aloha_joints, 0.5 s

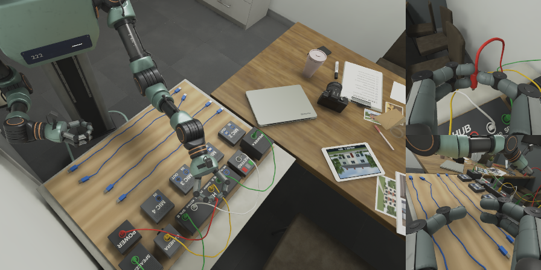R joints -17 -4 129 69 -75 6, 402 -15 186, 39 90 -16, 88 -33 33, 18, tips 0 -18 130, 12 17 130, -12 17 130. L joints 43 2 63 12 -37 76, 843 234 216, 93 -9 -35, -12 -99 -5, 4, tips 0 13 128, 12 -6 130, -12 -10 130. Torso joints 651. Base. Camera 1011 6 1006, -42 33 -84, 51 85 8
[0.757, 0.037, 1.103, 0.211, -0.654, 1.332, 0.03, 0.000, 0.013, 0.128, 0.012, -0.006, 0.130, -0.012, -0.010, 0.130, -0.301, -0.072, 2.251, 1.204, -1.302, 0.100, 0.14, 0.000, -0.018, 0.130, 0.012, 0.017, 0.130, -0.012, 0.017, 0.130, 0.651, 0.000, 0.000, 0.000]

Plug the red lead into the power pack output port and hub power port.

[0.562, 0.073, 1.146, 0.677, -0.284, 0.873, 0.00, 0.000, 0.002, 0.121, 0.012, 0.004, 0.124, -0.012, 0.000, 0.124, -0.301, -0.074, 2.251, 1.202, -1.302, 0.100, 0.14, 0.000, -0.018, 0.130, 0.012, 0.017, 0.130, -0.012, 0.018, 0.131, 0.651, 0.000, 0.000, 0.000]
